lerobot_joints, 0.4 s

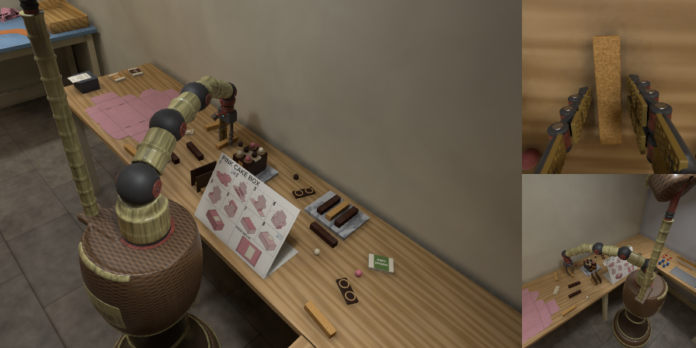R joints -18 71 12 37 0 60 29, 815 254 34, -1 0 -100, 20 98 0, 43. Torso joints 312. Base. Camera -511 -721 1222, 66 38 -65, 54 -84 7
{"j1.pos": -17.9, "j2.pos": 70.7, "j3.pos": 11.8, "j4.pos": 37.0, "j5.pos": 0.2, "j6.pos": 60.4, "j7.pos": 29.1, "grip.pos": 33, "t1.pos": 311.6, "forward.pos": 0.0, "left.pos": 0.0, "turn_left.pos": 0.0}

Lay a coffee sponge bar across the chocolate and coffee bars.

{"j1.pos": -17.9, "j2.pos": 70.5, "j3.pos": 11.9, "j4.pos": 37.2, "j5.pos": 0.3, "j6.pos": 60.2, "j7.pos": 29.1, "grip.pos": 21, "t1.pos": 311.6, "forward.pos": -0.1, "left.pos": -0.2, "turn_left.pos": 0.0}
